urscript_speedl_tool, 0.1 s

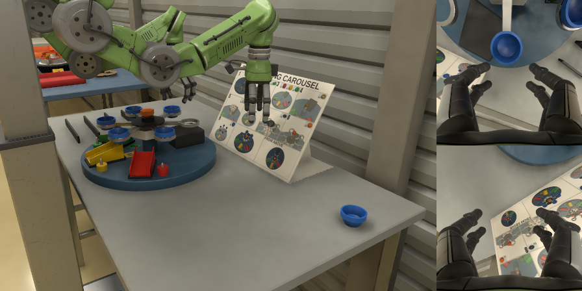R 105 301 964, -2 100 0, -4 0 100, 92, tips 19 -54 147, 18 54 147, -18 54 147, -18 -54 146. L -145 323 1217, 0 100 -1, -88 1 47, 66, tips 19 41 147, 18 -41 147, -18 -41 146, -18 41 146. Base. Camera 489, 0 39 92, 100 0 0

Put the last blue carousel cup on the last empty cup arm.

speedl(in_tool([-0.220, -0.164, 0.027, 0.00, 0.00, 0.00]), a=5) # right
rq_move(69) # right
set_thumb([0.000, 0.000, 0.000]) # right
set_index([0.000, 0.000, 0.000]) # right
set_middle([0.000, 0.000, 0.000]) # right
set_ring([0.000, 0.000, 0.000]) # right
speedl(in_tool([-0.219, 0.033, 0.005, 0.00, 0.00, 0.00]), a=5) # left
rq_move(121) # left
set_thumb([0.000, 0.000, 0.000]) # left
set_index([0.000, 0.000, 0.000]) # left
set_middle([0.000, 0.000, 0.000]) # left
set_ring([0.000, 0.000, 0.000]) # left
set_base([0.000, 0.000, 0.00])
